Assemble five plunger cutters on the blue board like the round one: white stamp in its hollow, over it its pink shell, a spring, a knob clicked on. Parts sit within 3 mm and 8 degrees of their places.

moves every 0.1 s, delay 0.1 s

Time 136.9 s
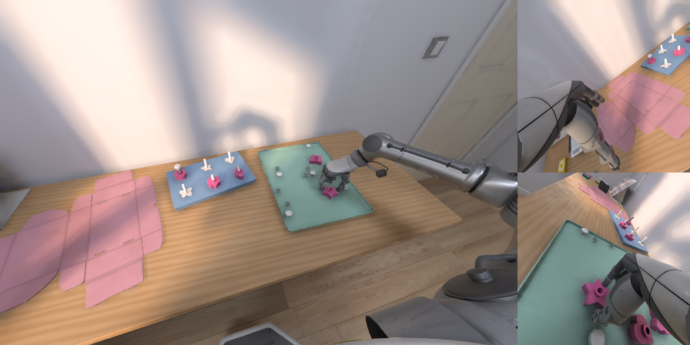C544 R572647378500600500401500510029t513517634i516578636m507547580r489543571e638578304 L360571282500600500525500403104t509510633i525388635m507387635r489387631e357564181 E485544

Rt500504500i500494500
Rt501504500i500493500
Rt500504500i500493499
Rt501504500i501493499
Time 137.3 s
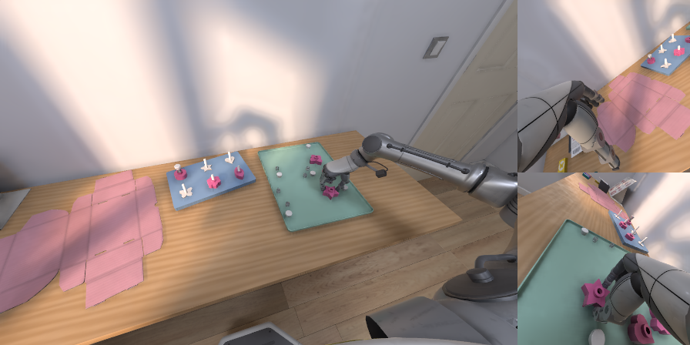C544 R572647378500600500401500510022t514520634i516571636m507547580r489543571e638578304 L360571282500600500525500403104t509510633i525388635m507387635r489387631e357564181 E485544

Rt500501500i500497499
Rt500506499i501494499m500500499r500500499
Rt501510498i501491497m500500496r500500497
Rt501512498i502489497
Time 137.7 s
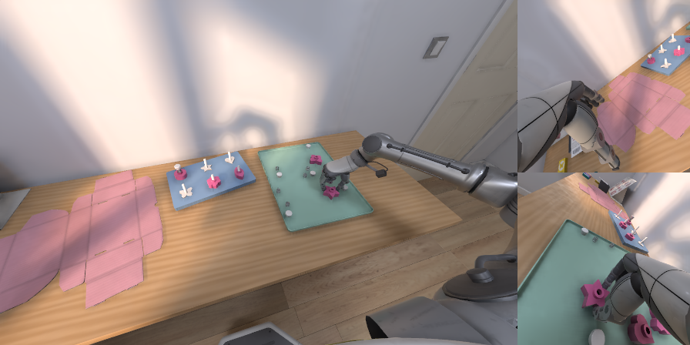C544 R572647378500600500401500510020t514521634i516570635m507547579r489543570e638578304 L360571282500600500525500403104t509510633i525388635m507387635r489387631e357564181 E485544

Rt501511498m500500497r500500497
Rt501512498i502489497m500500497r500500497
R500497499t501512498i501489497m500500497r500500497
R500487499t501512498m500500497r500500497
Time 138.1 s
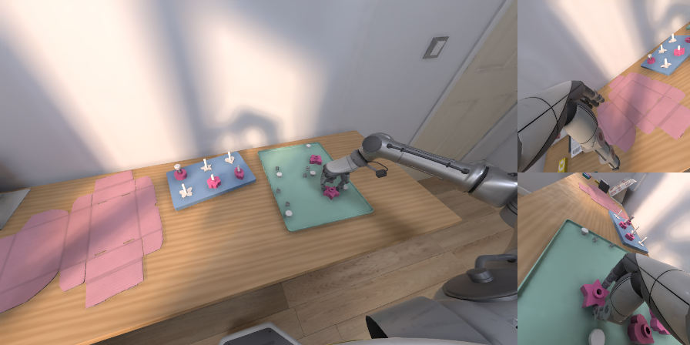C544 R572646378500600500401500510020t514522634i517569635m507547574r489543566e638577304 L360571282500600500525500403104t509510633i525388635m507387635r489387631e357564181 E485544

R498475500t501512498m500500497r500501497
R490465502
R479460505t501512498m500500497r500501497
R464462509
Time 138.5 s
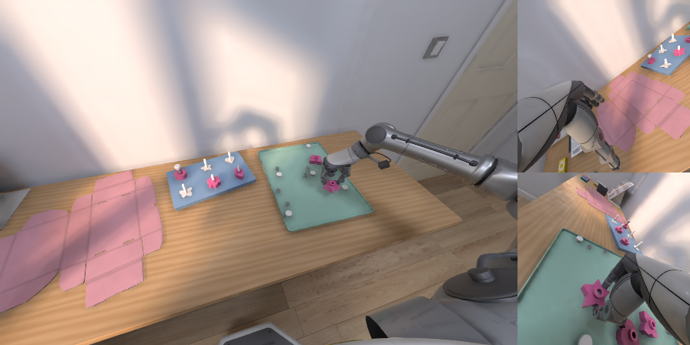C544 R568634379500600500401500510020t514522634i516569635m507547571r489544563e638572306 L360571282500600500525500403104t509510633i525388635m507387635r489387631e357564181 E485544

R452467512499501500500t501512498m500501497r500501498e480500529
R443475514
R439482515
R438489515500501501500t501512498r500501499
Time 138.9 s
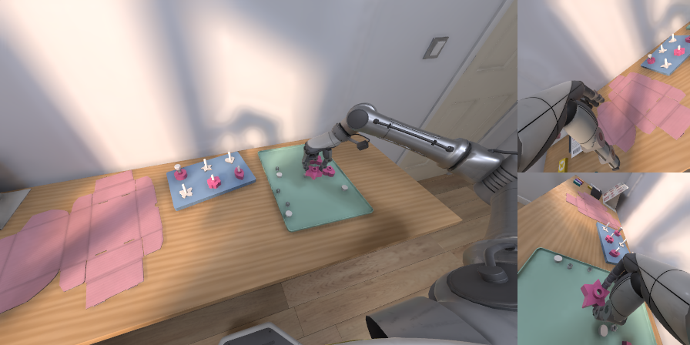C544 R545623385501600499401501511020t514522634i516569635m507548568r489545561e627575320 L360571282500600500525500403104t509510633i525388635m507387635r489387631e357564181 E485544

R438493515
R437496515501501500500
R436498516
R436499516
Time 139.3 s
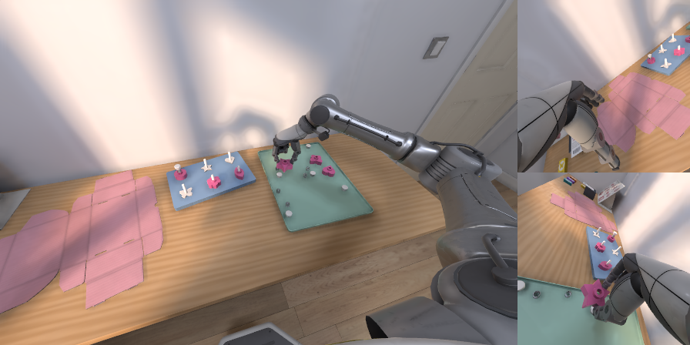C544 R519621392501600499401501513020t514522634i516569635m507548568r489546560e608580334 L360571282500600500525500403104t509510633i525388635m507387635r489387631e357564181 E485544

R437499516
R438500515500501500500
R438500515
R438500516501501501500
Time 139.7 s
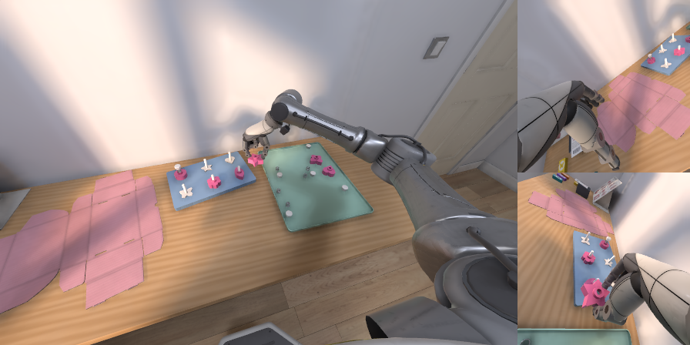C544 R493621399502600498401502513020t514522634i516569635m507548568r489546560e585582345 L360571282500600500525500403104t509510633i525388635m507387635r489387631e357564180 E485544

R437501516
R438502516501501500500e434492512
R439503516501501500500e432489508
R444504515
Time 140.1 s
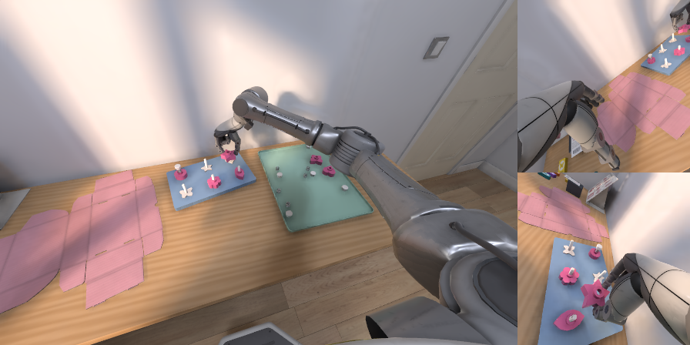C544 R466622406502600497401502514020t514522634i516569635m507548568r489546560e558579351 L360571282500600500525500403104t509510633i525388635m507387635r489387631e357564180 E485544

R450506513
R460508510501501501500
R470510508
R482511505
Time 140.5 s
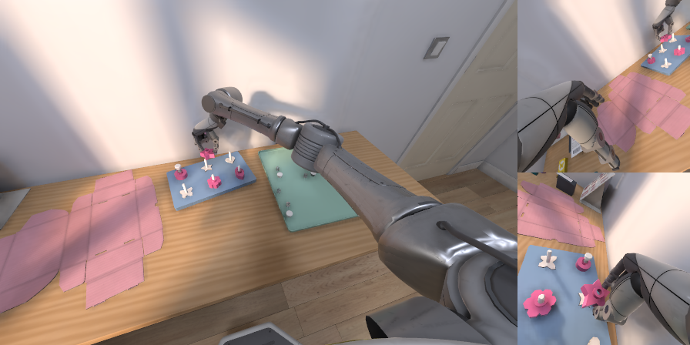C544 R447625411502600497401502515020t514522634i516569635m507548568r489546560e534575349 L361571282500600500525500403104t509510633i525388635m507387635r489387631e358564180 E485544

R492511502
R499508501
hold
hold
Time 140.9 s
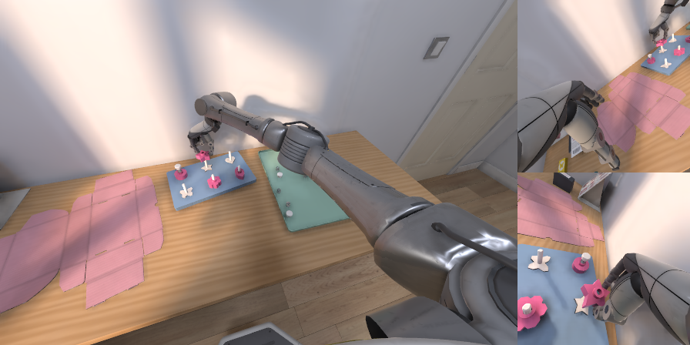C544 R445628412501600498401502515020t514522634i516569635m507548568r489546560e530575347 L361571282500600500525500403104t509510633i525388635m507387635r489387631e357564180 E485544

hold
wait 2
R503498499
hold
hold
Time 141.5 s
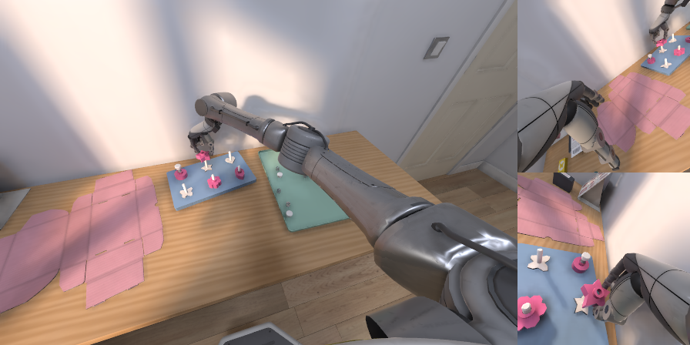C544 R446628412501600498401502515020t514522634i516569635m507548568r489546560e530575348 L361571282500600500525500403104t509510633i525388635m507387635r489387631e358564180 E485544

R502499498
hold
R502500499
R502503499500501499500
